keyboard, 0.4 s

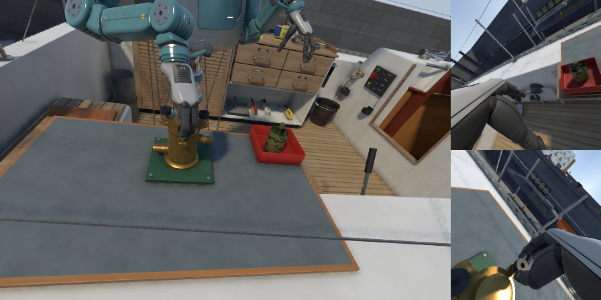R -44 286 411, 0 100 0, 34 0 -94, 19, tips 14 30 124, 24 64 125, 7 64 125. L 297 179 855, 0 100 0, -74 0 67, 96, tips 15 12 123, 21 -106 124, 4 -106 125. Base. Camera 464, 12 63 77, 98 -19 0

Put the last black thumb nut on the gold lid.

R> r1 w1 e26 x13 thumb -2 -20 6 index 2 12 3 middle 0 7 2
